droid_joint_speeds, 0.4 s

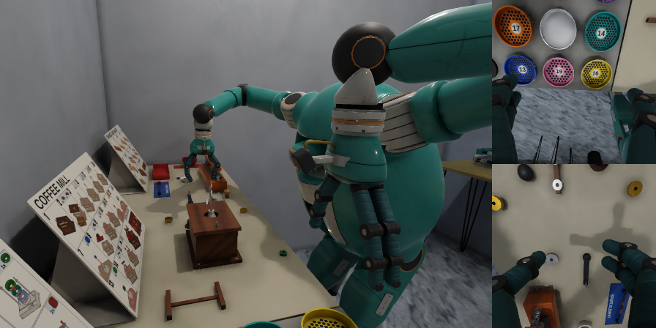R joints 76 96 -62 126 90 -76 50, 397 -340 135, 4 -2 -100, 100 1 4, 68, tips 0 -43 145, 12 42 146, -12 42 147. L joints 92 123 -66 132 -68 83 -58, 311 405 251, 0 0 -100, 0 -100 0, 126, tips 0 75 145, 12 -74 147, -12 -74 147. Torso joints 428. Base. Camera 540 701 442, -28 -93 -24, -96 29 2

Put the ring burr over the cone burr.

[0.01, 0.00, 0.00, 0.01, 0.00, -0.01, 0.01, 0.46, 0.000, 0.000, 0.000, 0.000, 0.000, 0.000, 0.000, 0.000, 0.000, 0.00, 0.01, -0.01, 0.00, 0.00, -0.01, -0.02, 0.00, 0.000, 0.000, 0.000, 0.000, 0.000, 0.000, 0.000, 0.000, 0.000, 0.000, 0.052, -0.149, -0.008]
